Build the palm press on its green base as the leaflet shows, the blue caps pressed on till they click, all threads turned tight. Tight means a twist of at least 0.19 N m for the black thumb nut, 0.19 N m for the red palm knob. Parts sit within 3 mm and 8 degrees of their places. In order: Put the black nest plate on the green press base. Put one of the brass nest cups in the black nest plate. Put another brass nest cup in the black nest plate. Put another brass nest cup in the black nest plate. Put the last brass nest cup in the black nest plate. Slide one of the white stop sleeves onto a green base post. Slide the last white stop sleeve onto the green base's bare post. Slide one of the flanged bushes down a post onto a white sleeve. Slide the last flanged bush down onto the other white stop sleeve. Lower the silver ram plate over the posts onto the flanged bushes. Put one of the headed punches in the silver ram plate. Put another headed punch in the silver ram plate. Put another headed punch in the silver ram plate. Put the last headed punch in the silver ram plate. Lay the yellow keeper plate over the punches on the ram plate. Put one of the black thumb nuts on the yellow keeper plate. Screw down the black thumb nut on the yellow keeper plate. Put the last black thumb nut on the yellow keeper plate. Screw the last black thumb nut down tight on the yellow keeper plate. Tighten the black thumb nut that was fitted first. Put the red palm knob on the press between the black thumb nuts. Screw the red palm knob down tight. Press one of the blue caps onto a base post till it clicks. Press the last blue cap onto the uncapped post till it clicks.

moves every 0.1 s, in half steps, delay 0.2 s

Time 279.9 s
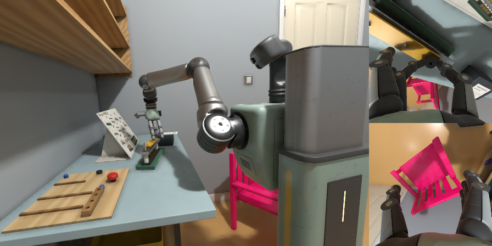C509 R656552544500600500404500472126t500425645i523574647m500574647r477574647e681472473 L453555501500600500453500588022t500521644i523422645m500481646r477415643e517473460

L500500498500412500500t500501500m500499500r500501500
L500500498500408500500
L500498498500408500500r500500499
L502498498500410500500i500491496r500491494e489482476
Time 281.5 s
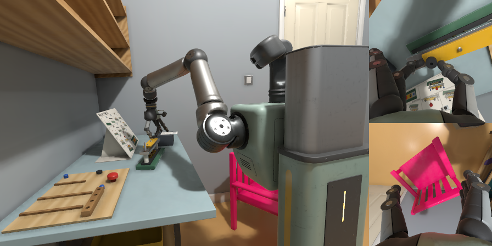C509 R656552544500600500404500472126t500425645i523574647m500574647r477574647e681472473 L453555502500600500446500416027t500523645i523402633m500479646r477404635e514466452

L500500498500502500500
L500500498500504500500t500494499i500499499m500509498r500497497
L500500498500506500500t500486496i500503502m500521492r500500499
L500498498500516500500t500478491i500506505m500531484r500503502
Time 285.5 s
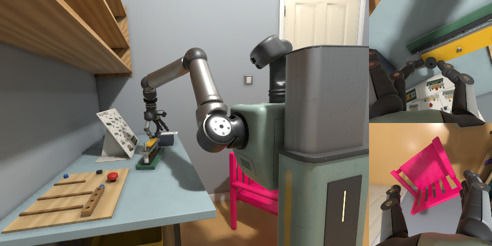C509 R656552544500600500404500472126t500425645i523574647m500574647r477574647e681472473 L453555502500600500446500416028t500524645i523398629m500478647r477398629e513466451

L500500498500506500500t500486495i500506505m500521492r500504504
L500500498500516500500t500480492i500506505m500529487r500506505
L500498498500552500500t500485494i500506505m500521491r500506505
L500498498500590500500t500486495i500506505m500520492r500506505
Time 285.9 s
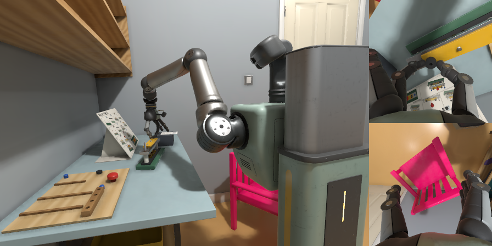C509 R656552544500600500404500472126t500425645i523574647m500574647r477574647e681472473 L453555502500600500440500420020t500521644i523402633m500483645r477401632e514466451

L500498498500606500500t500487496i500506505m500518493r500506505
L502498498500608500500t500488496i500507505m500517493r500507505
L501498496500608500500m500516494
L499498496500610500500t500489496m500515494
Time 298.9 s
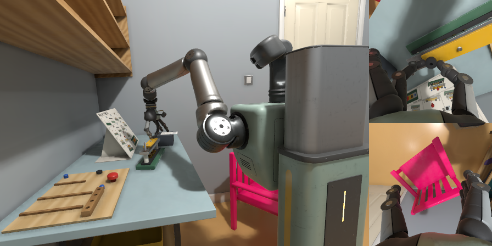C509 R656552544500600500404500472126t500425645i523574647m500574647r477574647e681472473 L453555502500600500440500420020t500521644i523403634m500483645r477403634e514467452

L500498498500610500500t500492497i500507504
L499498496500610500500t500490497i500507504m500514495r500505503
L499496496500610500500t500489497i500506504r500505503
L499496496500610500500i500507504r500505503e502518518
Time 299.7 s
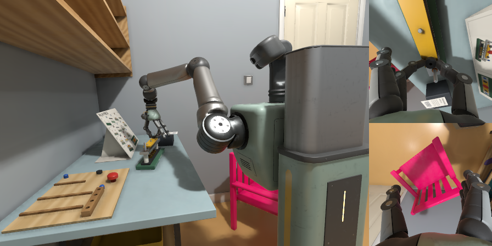C509 R656551544500600500404500472126t500425645i523574647m500574647r477574647e681472473 L453555501500600500420500560020t500520645i523419644m500482646r477416643e517473460

L500498498500542500500t500494498m500510497
Li500503501m500509497r500501500
Lt500495498m500508497
Lt500496499i500501500m500507498
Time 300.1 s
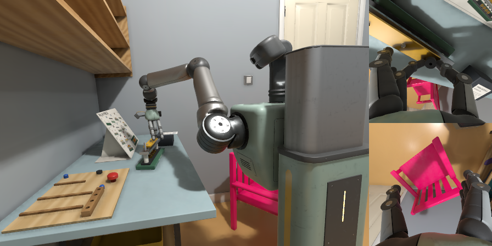C509 R656551544500600500404500472126t500425645i523574647m500574647r477574647e681472473 L453555501500600500458500591021t500520645i523420644m500482646r477417643e517474460

L499498496500498500500t500498499i500499500m500504499
L499498496502492500500t500499500m500501500
L500498498502470500500t500500499m500499500
L500498498500438500500t500501500
L502500498500418500500m500499500
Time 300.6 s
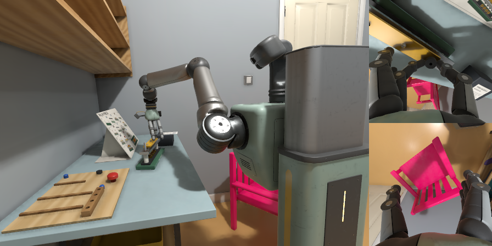C509 R656552544500600500404500472126t500425645i523574647m500574647r477574647e681472473 L453555501500600500452500588023t500521645i523420644m500481647r477418643e517473460

L502500498500410500500t500501500
L500500498500408500500t500502500m500499500
L500500498500408500500
L500498498500410500500t500501500i500494496m500498500r500494497
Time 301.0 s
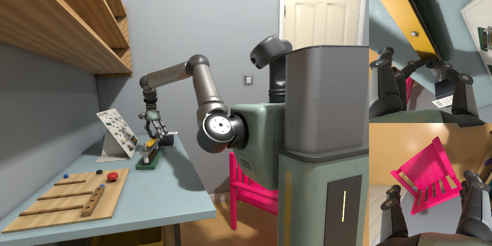C509 R656552544500600500404500472126t500425645i523574647m500574647r477574647e681472473 L453555501500600500407500536025t500523645i523420644m500480647r477418643e516470456

L500498498500410500500i500487492r500488493e491492488
L500498498500408500500i500486492r500487491e496500499
L500500500500408500500i500484489r500489492
L498500500502408500500i500489492r500490492e497502503
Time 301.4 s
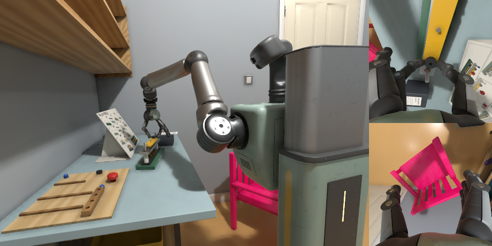C509 R656552544500600500404500472126t500425645i523574647m500574647r477574647e681472473 L453555501500600500403500477028t500524645i523413640m500478647r477410639e515468453

L499500496502410500500i500492494
L500500498500428500500r500495496
L500498498500464500500
Li500499499
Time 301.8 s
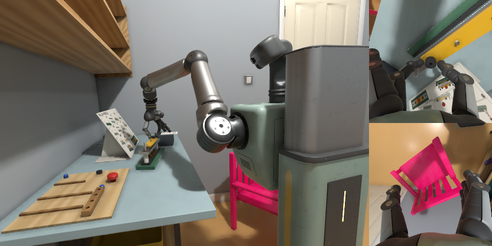C509 R656552544500600500404500472126t500425645i523574647m500574647r477574647e681472473 L453555502500600500439500421028t500524645i523398630m500478647r477399631e514467452

Li500498498
hold
L500498498500502500500t500497500m500504500
L500498498500504500500t500497499i500498498m500505498
L500498498500506500500t500490497i500501500m500515495r500503502
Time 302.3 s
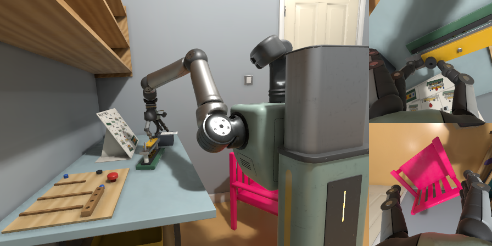C509 R656552544500600500404500472126t500425645i523574647m500574647r477574647e681472473 L453555502500600500446500416028t500524645i523399631m500478647r477398629e514467452

L500498498500508500500t500498500i500498498m500501500r500500499
L500498498500532500500t500496499i500498498m500506499r500501501
L499498496500572500500t500491497i500499500m500513495r500504503
L502500498500600500500t500488496i500503503m500518493r500506505
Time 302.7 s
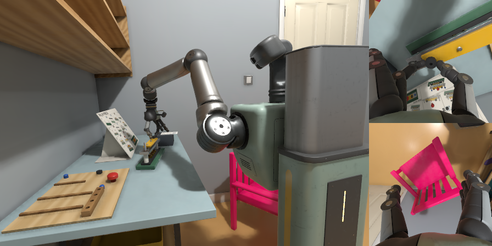C509 R656552544500600500404500472126t500425645i523574647m500574647r477574647e681472473 L453555502500600500440500420021t500521645i523402633m500482646r477399630e514467453

L500500498500608500500t500490496i500506505m500515494r500506505
L499498496500612500500t500491497i500506505m500513495r500506505
L499498496500610500500t500492497i500507505m500512496r500507505
L499498496500608500500t500493498m500511497e502518518
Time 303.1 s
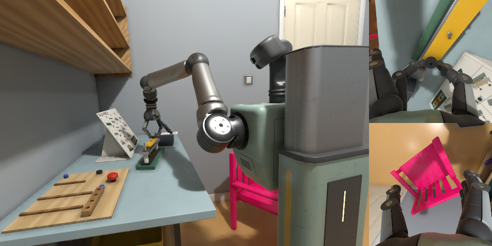C509 R656552544500600500404500472126t500425645i523574647m500574647r477574647e681472473 L453555502500600500402500481019t500520644i523405636m500483646r477404634e517471458

L499498496500610500500m500510497r500507504e497508507
L499498496500612500500r500507504e496500499
L499498496500608500500t500494498m500509497r500507504e496500501
L500498498500586500500t500495498m500508497r500507504e496498499
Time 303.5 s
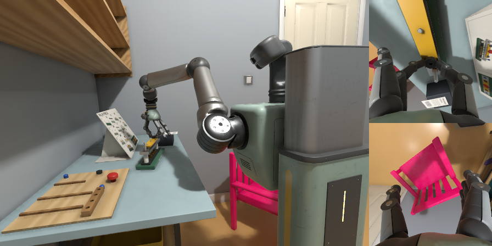C509 R656552544500600500404500472126t500425645i523574647m500574647r477574647e681472473 L453555501500600500426500568020t500520644i523414642m500483646r477413640e517473460

L500498498500540500500t500495499m500507498r500506503
Li500496497r500503501
Li500495497
Lt500496499m500506498r500498499
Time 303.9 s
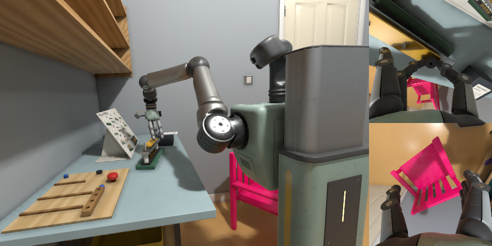C509 R656551544500600500404500472126t500425645i523574647m500574647r477574647e681472473 L453555501500600500458500591020t500521645i523414642m500483646r477419644e517473460

L500500498500498500500t500498499i500497498m500503499r500499500
L500500498500494500500t500500499i500502501m500501500r500500501
L500500498500470500500t500501500m500499500r500501501
L500500498500436500500t500501500
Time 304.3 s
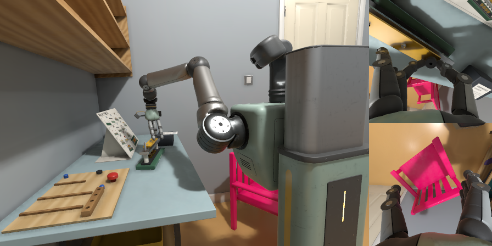C509 R656552544500600500404500472126t500425645i523574647m500574647r477574647e681472473 L453555501500600500457500590021t500521645i523412641m500483646r477418643e517473460

L500500498500416500500t500501500i500498499m500499500r500501500
L500500498502408500500t500502500i500495497m500498500r500499499
L500498498502406500500t500502500m500498500r500497498
L500498498500406500500t500502500
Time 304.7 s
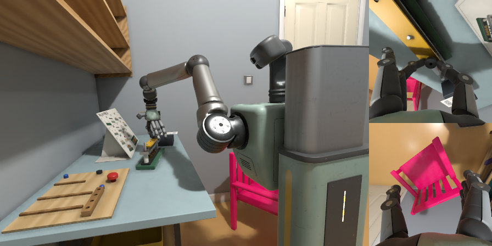C509 R656552544500600500404500472126t500425645i523574647m500574647r477574647e681472473 L453555501500600500419500559024t500522645i523417644m500480647r477420644e516470456

L500498498500428500500t500501500i500493495r500490494
L500500498500466500500i500490493m500499500r500487492
Li500486490r500485490
Lr500488491
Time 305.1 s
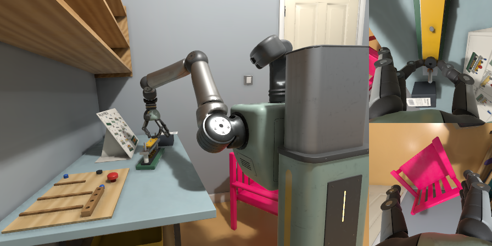C509 R656552544500600500404500472126t500425645i523574647m500574647r477574647e681472473 L453555502500600500400500505028t500524645i523413641m500479647r477414641e515468453

L500498498500500500500r500492494
Li500494494r500495496
Li500496496
L500500498500502500500t500497500i500495496m500503500r500499499
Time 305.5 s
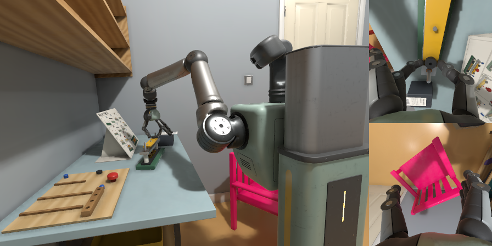C509 R656552544500600500404500472126t500425645i523574647m500574647r477574647e681472473 L453555502500600500400500503028t500524645i523402634m500478647r477399631e515468453

L500500498500504500500i500496496m500504499
L500498498500506500500t500490497i500498498m500515495r500503503
L502498498500506500500t500498500i500496497m500502500r500499499
L499498496500526500500t500497499i500497497m500505499r500501500
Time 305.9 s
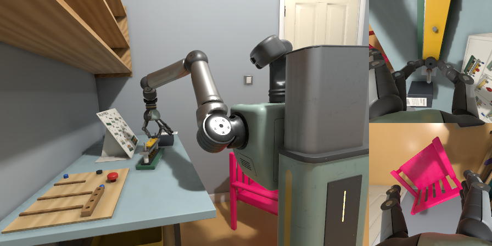C509 R656552544500600500404500472126t500425645i523574647m500574647r477574647e681472473 L453555502500600500400500505024t500522645i523401632m500481646r477398630e515468454

L499498496500562500500t500492497i500499499m500511496r500502502
L500498498500586500500t500489496i500503503m500516493r500505504
L500498498500592500500t500491497i500505504m500513495r500506505
L500498498500590500500i500505504r500507505
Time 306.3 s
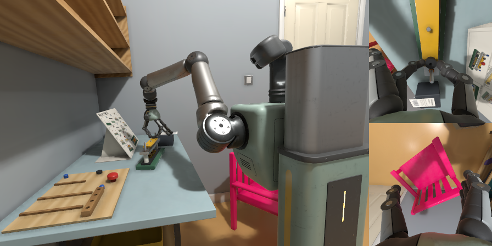C509 R656551544500600500404500472126t500425645i523574647m500574647r477574647e681472473 L453555501500600500407500537020t500521644i523403634m500483646r477402633e516470456

L500498498500592500500t500492498i500505504m500512496r500507505
L500498498502572500500i500504503m500511496
L500498498502534500500t500493498i500503502r500505503
Lm500510496r500504503
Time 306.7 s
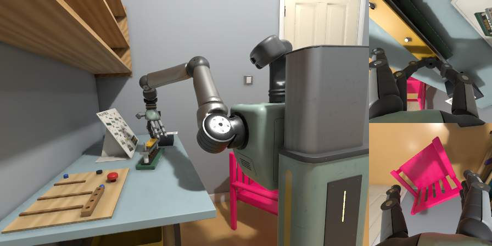C509 R656551544500600500404500472126t500425645i523574647m500574647r477574647e681472473 L453555501500600500450500587019t500520644i523408638m500483646r477409639e517474461

Lt500494498i500502501m500509497r500504502
Lt500495498m500508497r500503502
L500498498500498500500t500497499m500504499r500501500
Lt500499500i500499499m500501500r500498499
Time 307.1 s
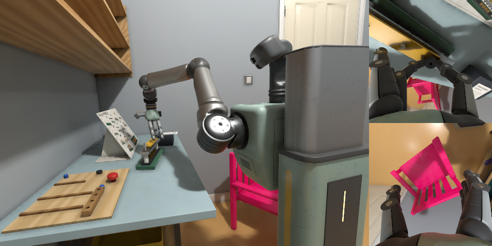C509 R656551544500600500404500472126t500425645i523574647m500574647r477574647e681472473 L453555501500600500458500591019t500520644i523411640m500483646r477414642e517474461

L500498498500498500500t500501500m500499500
Lr500498499
Lt500501500i500499500
Lt500502500i500500501m500499500
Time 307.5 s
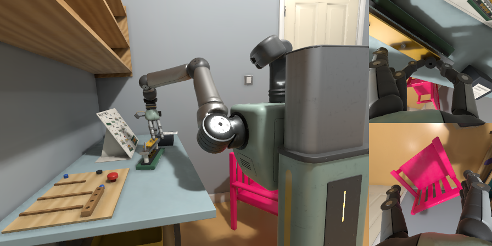C509 R656551544500600500404500472126t500425645i523574647m500574647r477574647e681472473 L453555501500600500457500590022t500521645i523411640m500481646r477413641e517474461

Lt500504500m500496500
Li500501501
Li500496497r500496497
Li500493495m500498500r500492494
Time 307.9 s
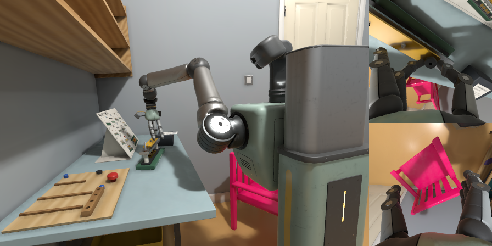C509 R656552544500600500404500472126t500425645i523574647m500574647r477574647e681472473 L453555501500600500457500590027t500523645i523411640m500479646r477412641e517474461

L497492495500498500500t500501500i500491493m500498500r500491493
L494478489500496500500i500493494r500490492
L483466477500490500500r500492493
L469462462500482500500i500496497r500494495
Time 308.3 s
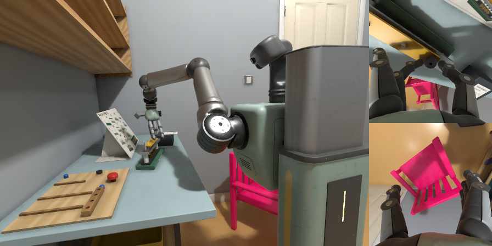C509 R656552544500600500404500472126t500425645i523574647m500574647r477574647e681472473 L453554501500600500456500590031t500525645i523405636m500476646r477405635e517473460

L456468448500474500500
L446474438500468500500
L440484431500466500500i500496497r500499499
L437494427500464500500i500496496
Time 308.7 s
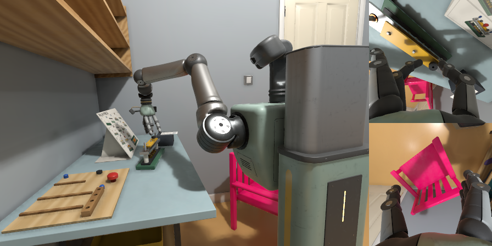C509 R656552544500600500404500472126t500425645i523574647m500574647r477574647e681472473 L445547492500600500442500582032t500526645i523403634m500476646r477398630e511469454

L437502426500464500500i500496496
L437508427500464500500e456496477
L438516429500464500500e457498479
L439522427500464500500
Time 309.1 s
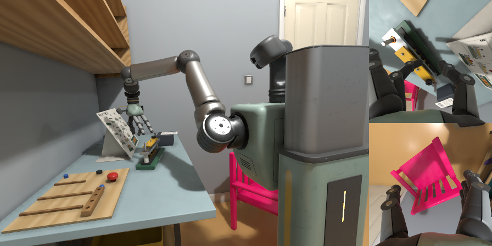C509 R656551544500600500404500472126t500425645i523574647m500574647r477574647e681472473 L432546477500600500423500563032t500526645i523399630m500476646r477398629e503467449

L440530429500464500500
L437540427498464500500
L440546431498466502500
L445552434500468502500
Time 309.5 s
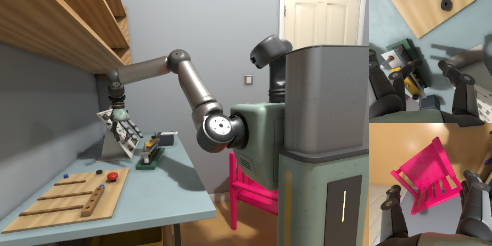C509 R656551544500600500404500472126t500425645i523574647m500574647r477574647e681472473 L418552462501600501408500540032t500526645i523398629m500476646r477398629e492469445

L453552445500472502500
L461550453500476500500
L469544462500482500500
L475538469500486502500
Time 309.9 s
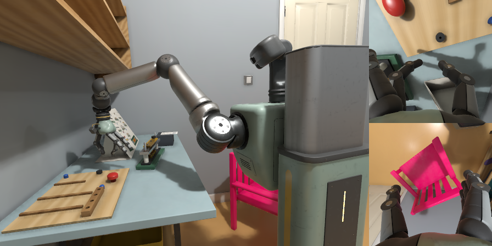C509 R656551544500600500404500472126t500425645i523574647m500574647r477574647e681472473 L406563449500600500402500518032t500526645i523398629m500476646r477398629e481474443

L483530477498490502500
L488522484498492500500
L494512491500494500500
hold
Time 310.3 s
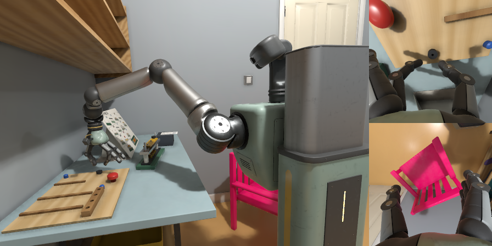C509 R656551544500600500404500472126t500425645i523574647m500574647r477574647e681472473 L401571443500600500400500508032t500526645i523398629m500476646r477398629e475477443

hold
hold
hold
hold
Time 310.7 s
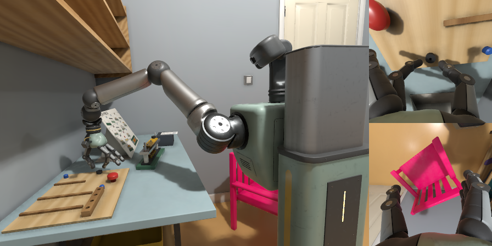C509 R656551544500600500404500472126t500425645i523574647m500574647r477574647e681472473 L401573442500600500400500506032t500526645i523398629m500476646r477398629e475478443

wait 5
L502508500
L502518500
L502522498
L502520498
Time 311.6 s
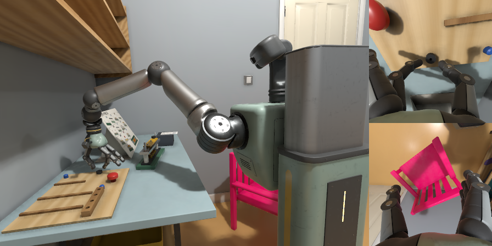C509 R656551544500600500404500472126t500425645i523574647m500574647r477574647e681472473 L401575442500600500400500506032t500526645i523398629m500476646r477398629e475479443

L502516500
L502510500
L500504498
L500500498
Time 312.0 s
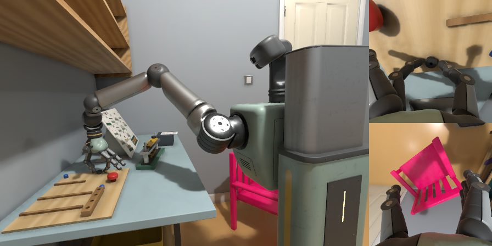C509 R656551544500600500404500472126t500425645i523574647m500574647r477574647e681472473 L401578442500600500400500506032t500526645i523398629m500476646r477398629e474480445

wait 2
Lt500497500m500503500
Lt500495500m500505500
hold
Lt500495500m500505500
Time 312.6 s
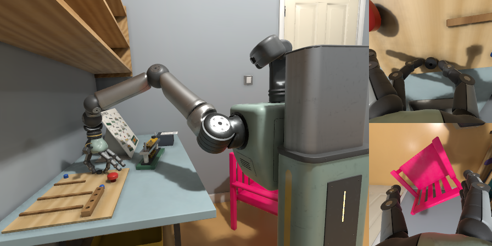C509 R656551544500600500404500472126t500425645i523574647m500574647r477574647e681472473 L401579442500600500400500506029t500524645i523398629m500478646r477398629e474481445

Lt500498500m500502500
Lt500497499i500502502m500505498r500502502
Lt500496499i500505504m500506498r500504504
Li500506505m500507498r500505505
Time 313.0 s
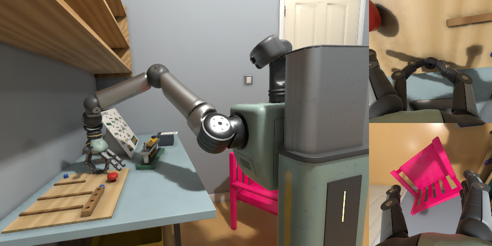C509 R656551544500600500404500472126t500425645i523574647m500574647r477574647e681472473 L401579442500600500400500506022t500521645i523398629m500481646r477398629e474481445

Lt500496499i500506505m500506499r500506505
Li500506505r500506505
Li500507505
Li500507505r500504503
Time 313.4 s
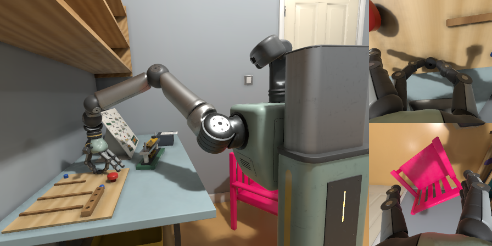C509 R656551544500600500404500472126t500425645i523574647m500574647r477574647e681472473 L401579442500600500400500506020t500520645i523404635m500482646r477404635e474481445

Lr500502501
L504490499i500505503
L509478502r500502501
L516462507r500504503
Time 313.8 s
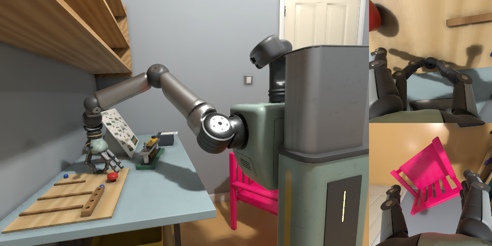C509 R656551544500600500404500472126t500425645i523574647m500574647r477574647e681472473 L401578442500600500400500506020t500520645i523411639m500482646r477407637e474480445

L525448513
L537434519500502500500
L548424524r500501500
L558422531
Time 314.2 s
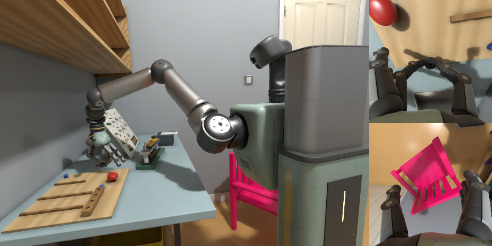C509 R656551544500600500404500472126t500425645i523574647m500574647r477574647e681472473 L406568445500600500400500506020t500520645i523413641m500482646r477411640e481474444

L567428535
L576436541r500502501
L581450546
L586468549e578478502
